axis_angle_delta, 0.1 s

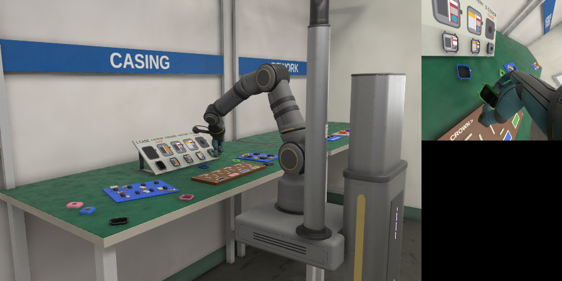R 506 -154 61, 1 0 -100, 40 -92 0, 21, tips 13 15 90, 14 62 91, 5 37 57. Base. Camera -432 1001 364, 64 -76 -15, -77 -64 -2

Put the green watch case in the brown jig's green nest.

position: -4.2 -6.0 -1.5; rotation: -0.01 0.04 -1.00 13.7; gripper: 1.9; thumb: 0.0 0.1 -0.1; index: 0.0 -0.3 -0.1; middle: 0.0 0.0 0.0
base: 0.0 0.0 0.0
